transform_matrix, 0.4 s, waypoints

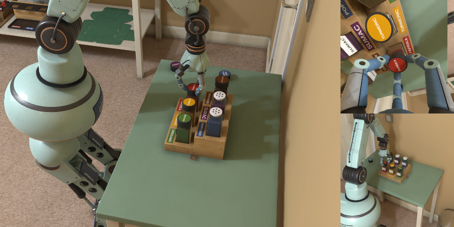R 399 -36 119, 0 0 -100, -41 91 0, 38, tips 0 -27 146, 24 14 146, -22 13 146. Base. Camera 318 -1093 954, 0 74 -67, 100 0 0
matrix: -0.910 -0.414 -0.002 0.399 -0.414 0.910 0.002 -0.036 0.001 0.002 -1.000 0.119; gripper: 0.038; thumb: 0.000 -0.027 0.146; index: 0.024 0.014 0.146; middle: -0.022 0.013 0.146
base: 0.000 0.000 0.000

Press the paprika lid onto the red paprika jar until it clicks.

matrix: -0.914 -0.406 -0.001 0.399 -0.406 0.914 0.002 -0.036 0.000 0.003 -1.000 0.103; gripper: 0.023; thumb: 0.000 0.001 0.131; index: -0.007 -0.006 0.125; middle: 0.010 -0.007 0.124
